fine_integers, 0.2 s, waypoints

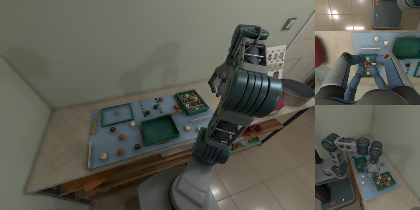R 394 -302 287, 0 0 -100, 71 71 0, 24, tips 0 -21 158, 22 0 158, 0 22 158, -22 0 158. Base. Camera 16 140 705, 66 -20 -73, -29 -96 0
39390,-30225,28669,11994,29018,-25,2374,0,-2120,15793,2156,0,15782,0,2155,15781,-2156,0,15782,0,0,0

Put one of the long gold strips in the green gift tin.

39582,-29969,28407,11801,29097,-25,2379,0,-2190,15785,2233,0,15830,0,2233,15830,-2233,0,15830,2,0,-2
